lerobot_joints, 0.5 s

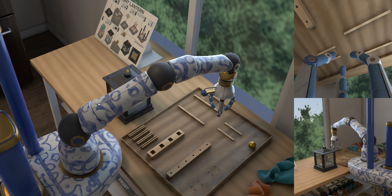R joints 20 59 19 52 -17 72 -42, 666 -122 101, -1 1 -100, 79 62 0, 43, tips 0 -29 146, 26 15 147, -26 15 147. Torso joints 578. Base. Camera -212 -752 1135, 45 58 -68, 79 -61 0
{"j1.pos": 19.9, "j2.pos": 58.9, "j3.pos": 19.4, "j4.pos": 52.0, "j5.pos": -16.6, "j6.pos": 72.0, "j7.pos": -42.4, "grip.pos": 30, "thumb_x.pos": 0.0, "thumb_y.pos": -29.4, "thumb_z.pos": 146.2, "index_x.pos": 25.7, "index_y.pos": 14.8, "index_z.pos": 147.0, "middle_x.pos": -25.7, "middle_y.pos": 14.6, "middle_z.pos": 146.6, "t1.pos": 578.0, "forward.pos": 0.0, "left.pos": 0.0, "turn_left.pos": 0.0}

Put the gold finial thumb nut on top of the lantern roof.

{"j1.pos": 19.2, "j2.pos": 66.5, "j3.pos": 18.9, "j4.pos": 38.9, "j5.pos": -17.1, "j6.pos": 76.7, "j7.pos": -45.9, "grip.pos": 30, "thumb_x.pos": 0.0, "thumb_y.pos": -29.2, "thumb_z.pos": 146.1, "index_x.pos": 25.7, "index_y.pos": 14.6, "index_z.pos": 147.0, "middle_x.pos": -25.7, "middle_y.pos": 14.5, "middle_z.pos": 146.7, "t1.pos": 578.1, "forward.pos": 0.0, "left.pos": 0.0, "turn_left.pos": 0.0}
